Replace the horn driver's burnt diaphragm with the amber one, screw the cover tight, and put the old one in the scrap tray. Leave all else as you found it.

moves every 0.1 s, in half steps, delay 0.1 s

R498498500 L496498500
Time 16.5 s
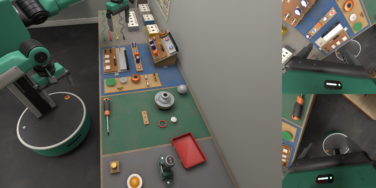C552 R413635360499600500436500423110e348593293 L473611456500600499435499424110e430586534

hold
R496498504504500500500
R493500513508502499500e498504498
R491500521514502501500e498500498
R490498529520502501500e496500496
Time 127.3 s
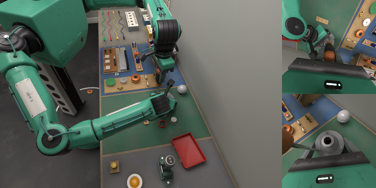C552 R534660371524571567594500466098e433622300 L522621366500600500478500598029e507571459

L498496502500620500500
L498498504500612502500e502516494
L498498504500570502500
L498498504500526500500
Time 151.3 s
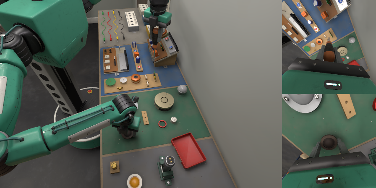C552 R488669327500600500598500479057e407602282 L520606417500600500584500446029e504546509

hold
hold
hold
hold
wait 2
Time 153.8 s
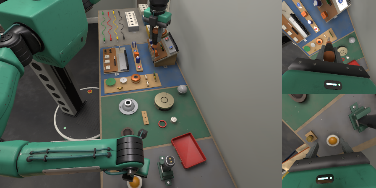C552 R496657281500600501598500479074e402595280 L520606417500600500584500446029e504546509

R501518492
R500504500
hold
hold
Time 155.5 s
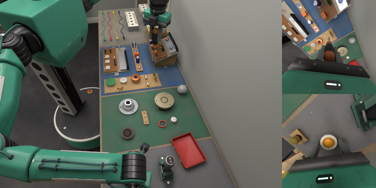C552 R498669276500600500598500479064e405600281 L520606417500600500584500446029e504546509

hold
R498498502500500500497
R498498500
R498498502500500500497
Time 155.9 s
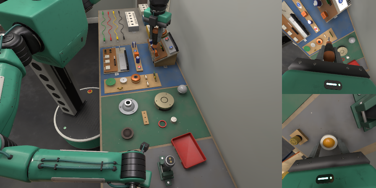C552 R498669277500600500598500479058e405600281 L520606417500600500584500446029e504546509

hold
R498496502500500500497
hold
hold
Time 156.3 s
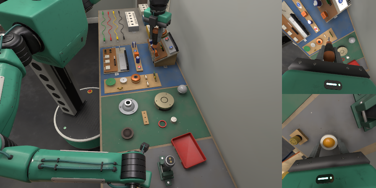C552 R498669277500600500598500479056e405600281 L520606417500600500584500446029e504546509

hold
R500480502
R500460504e504480500
R503436514
R508422528
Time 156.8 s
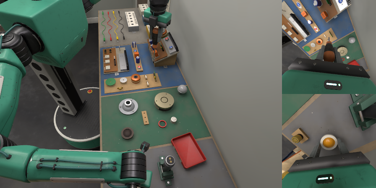C552 R498665277500600500598500479056e405598281 L520606417500600500584500446029e504546509

R518428555
R527448578
R535472596
R537488604e556496520
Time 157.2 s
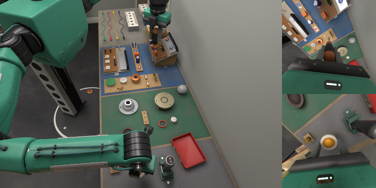C552 R502652287500600500598500479056e408594282 L520606417500600500584500446029e504546509

R539496608e560496524
R539496606
R537498606
R537498606
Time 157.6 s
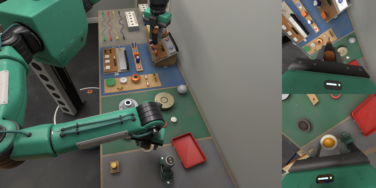C552 R510651309500600500598500479056e419594286 L520606417500600500584500446029e504545509

R537498606
R539498606e569498543
R539498606
R539496606
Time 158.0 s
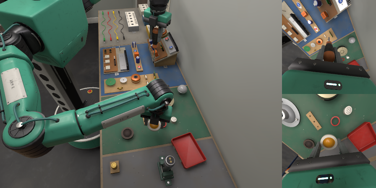C552 R518651331500600500598500479056e432594294 L520606417500600500584500446029e504545509

R537498606
R537498606
R537498602e567498566
R533500594
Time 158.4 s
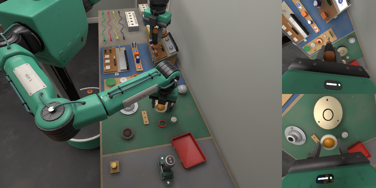C552 R528651356500600501598501479056e450595309 L520606417500600500584500446029e504546509

R525510574
R518524551500500498500
R508536526
R500536506
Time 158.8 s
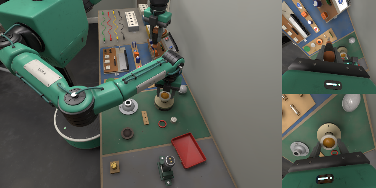C552 R533653370500600500598500479056e456596316 L520606417500600500584500446029e504546509

R498522500
hold
hold
hold
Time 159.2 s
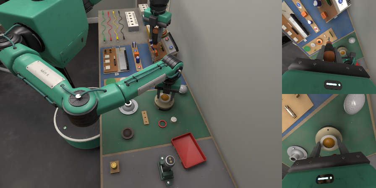C552 R533659371500600500598500479056e456599317 L520606417500600500584500446029e504546509

R496502500
R496506498
R496506498
R498502500
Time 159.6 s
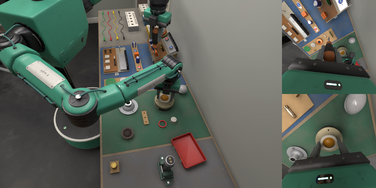C552 R533660371500600500598500479056e456599317 L520606417500600500584500446029e504546509

R498500500
R498500500
R498502500
hold
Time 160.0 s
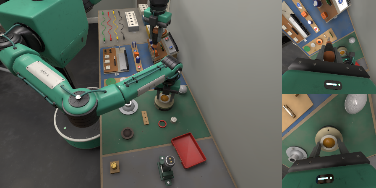C552 R533660371500600500598500479056e456600317 L520606417500600500584500446029e504546509

R498502500
R498502502
R498504502
R498504500
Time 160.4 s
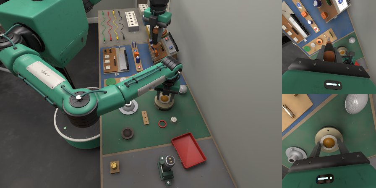C552 R533661371500600500598500479056e456600317 L520606417500600500584500446029e504546509

hold
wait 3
R496500500
hold
hold
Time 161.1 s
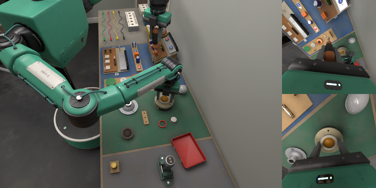C552 R533662371500600500598500479056e456601317 L520606417500600500584500446029e504546509

R498500500
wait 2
R498500500498500500512
hold
R498500500500500500500
hold
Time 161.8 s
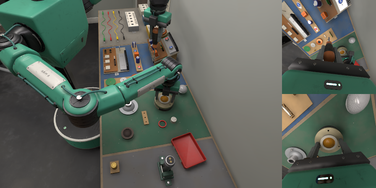C552 R533662371500600500598500479068e456601317 L520606417500600500584500446029e504546509

hold
hold
R498486500
R498472500
R498462500e502480502
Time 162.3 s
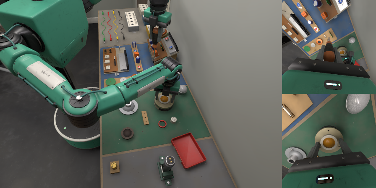C552 R533660370500600500598500479068e456600317 L520606417500600500584500446029e504546509

R498466500e502480502
R498478500
R498492500
hold
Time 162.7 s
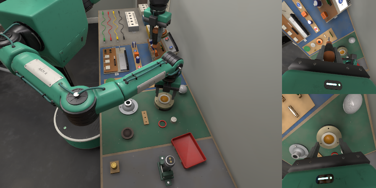C552 R533655370500600500598500479068e456597316 L520606417500600500584500446029e504545509

hold
R482498499
R464498498
R441500494
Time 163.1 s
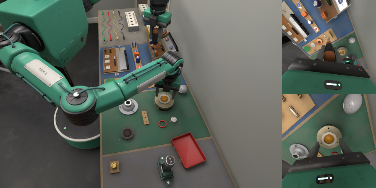C552 R532655370500600500598500479068e456596316 L520606417500600500584500446029e504545509

R421500489500500500484
R405498487
R397498487e444500446
R395498489e444496450
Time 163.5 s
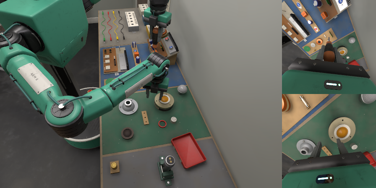C552 R517655368501600500598499479052e447597306 L520606417500600500584500446029e504545509

R397498489e443496452
R405500491
R417500492
R439506494
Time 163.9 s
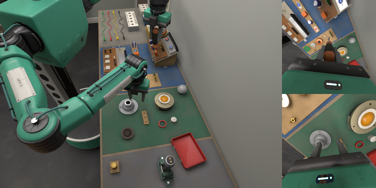C552 R496655366501600500598499479052e434597295 L520606417500600500584500446029e504546509

R462512497
R480510499
hold
hold
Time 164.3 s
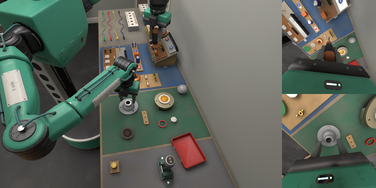C552 R487657365500600500598500479052e428598292 L520606417500600500584500446029e504546509

R500498502500498500500
hold
R498498500
R498500500
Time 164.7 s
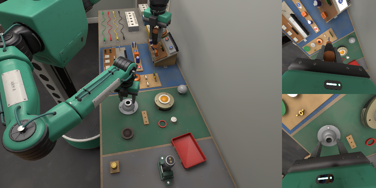C552 R487657365500600500598500479052e428598292 L520606417500600500584500446029e504546509

R498508500
R498518502
R498526502
R500526502
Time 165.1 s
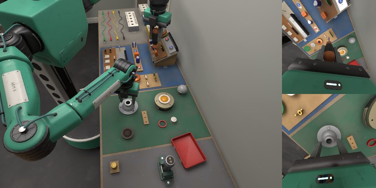C552 R486660365500600500598500479052e428599292 L520606417500600500584500446029e504546509

R500522502
R498516500
hold
R498500502
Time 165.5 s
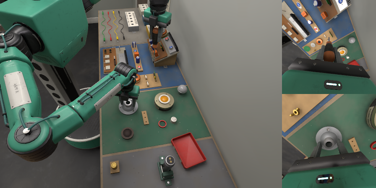C552 R487664365500600500598500479052e428602292 L520606417500600500584500446029e504546509

hold
R498498502500500500460
R498498500500500500460
R498498500500500500460
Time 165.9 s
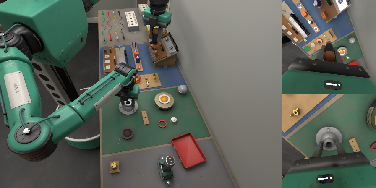C552 R487664365500600500598500479033e428602292 L520606417500600500584500446029e504546509

R498498500500500500490
R498498502500500500490
R498498502500500500490
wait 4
R500480500
R502458502
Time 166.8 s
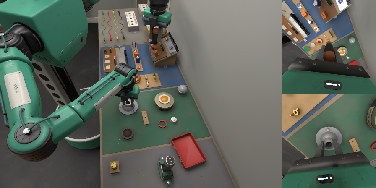C552 R487663365500600500598500479032e428601292 L520606417500600500584500446029e504546509

R512432503500502500500e515464507
R526416506500504500500
R559422508500508500500
R585446512500510500500
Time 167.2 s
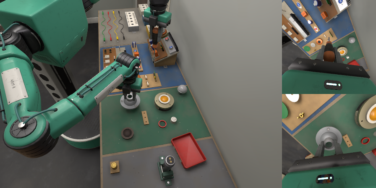C552 R491650365500600500597500477032e431595293 L520606417500600500584500446029e504545509

R605472515498512500500
R613486514498514498500
R613496514500514498500e569494563 Le500502498
R607498515500512498500
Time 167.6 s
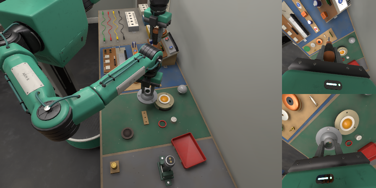C552 R514645368499600500595501468032e444593303 L520606417500600500584500446029e504545509

R591502512500510498500
R571508509500508496500
R542522505
R516530501498502498500
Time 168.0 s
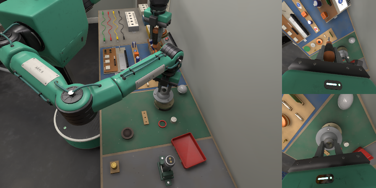C552 R532647371500600500593500462032e456593316 L520606417500600500584500446029e504545509

R502522500
hold
hold
hold
R498504498
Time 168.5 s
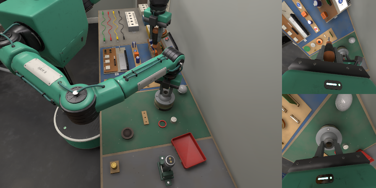C552 R533650371500600500592500462032e456595317 L520606417500600500584500446029e504545509

R498510498
R498512500
R498510502
R496508502
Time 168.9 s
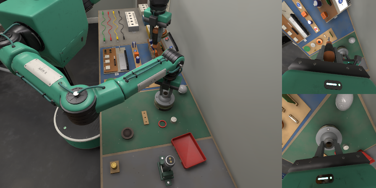C552 R533652371500600499592500462032e456596317 L520606417500600500584500446029e504545509

R496506500
hold
R498500500
hold
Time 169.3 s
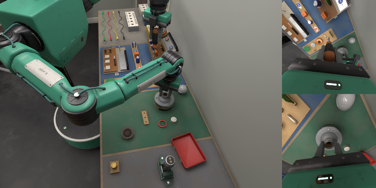C552 R533654371500600500592500462032e456597317 L520606417500600500584500446029e504545509

hold
R500500500
R500502500
R498502500500488500500
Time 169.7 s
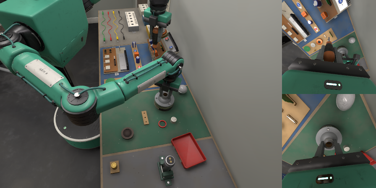C552 R533655371500600500592500462032e456597317 L520606417500600500584500446029e504545509

R498500500500476500500
R498498500500472500500e500498502
R498496500500476500500
R498496500500484500500
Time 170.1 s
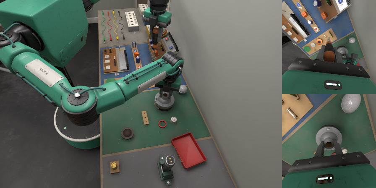C552 R533655371500600500597500477032e456597317 L520606417500600500584500446029e504545509

R498498500
R498498500500500500500
R498500500500504500520
hold
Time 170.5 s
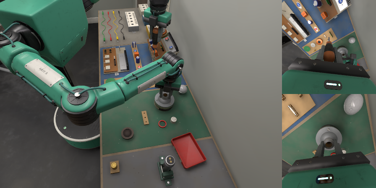C552 R533656371500600500598500481036e456597317 L520606417500600500584500446029e504545509

hold
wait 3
R496480502 L497488492
R496464500502502500500 L498480478
R496456496508502497500 L501482450
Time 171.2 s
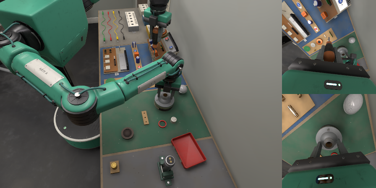C552 R533655371500600500598500480052e456597317 L520605417500600500584500446029e504544509

R495462492518502493540 L501492424500498500500
R493476482539506487540e452520445 L503498400
R488490473561510482540e425550423 L502498388500498500500
R486498467577512479526e400578417 L502498384
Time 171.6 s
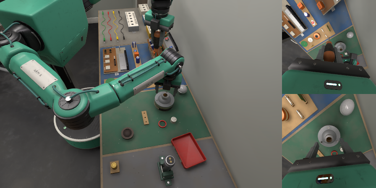C552 R533647369505599514597498477084e451596310 L521603402500600500585500447029e505544494

R484502467581512478500e399592433 L502498386498498498500
R488512473563510484500e421580459 L505500391498498498500
R493520484541508489500e451560481 L505508403
R498514496522504494500 L503530430498498500500
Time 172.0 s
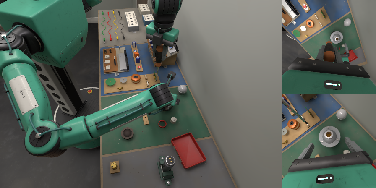C552 R530648362521577560595499468110e431612296 L521603377499600501586501448029e502547469

R498506500 L503552458
L503552482
L500542498
L498522504e503510492
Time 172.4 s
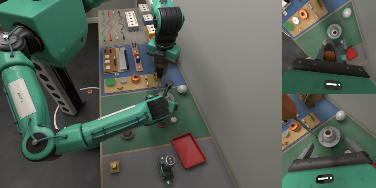C552 R530650361524571567594500467110e428617295 L522612366499600500586501449029e501554457

L498508504
hold
R498498502
hold
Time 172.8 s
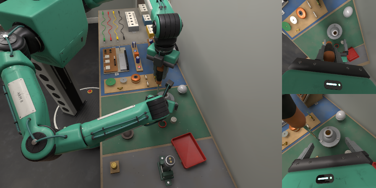C552 R530650361524571567594500467110e428617295 L522616366499600500586500449029e501555457

hold
R498496504 L498496504
L498496506
R500496504
hold
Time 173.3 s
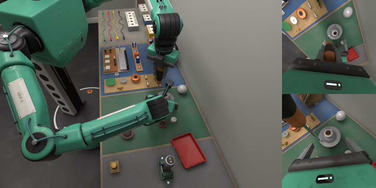C552 R530650361524571567594500467110e428616295 L522616366499600500586500449029e501555458

hold
R498498502
Le506518496
Le514538499
Le520558499
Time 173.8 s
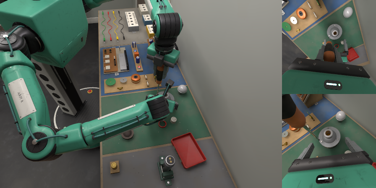C552 R530650361524571567594500467110e428616295 L522616366499600500586500449029e502556458

Le520566497
Le518568493
Le513566489
Le509568485
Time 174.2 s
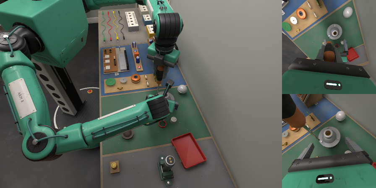C552 R530650361524571567594500467110e428616295 L522616366499600500586501449029e507571458

Le505566484
Le501546486
hold
hold
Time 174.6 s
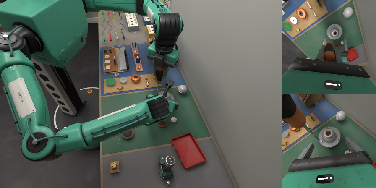C552 R530650361524571567594500467110e428616295 L522616366499600500586501449029e508581457

L498496502500500498500
hold
R498500504 L498498504
R503508512 L498508504
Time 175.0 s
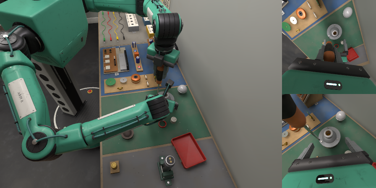C552 R530650361524571567594500467110e428616295 L522616366500600500586500449029e508580456

R508518524 L500516506
R513530537 L500520506
R513540545 L500518504
R511536539 L498510504
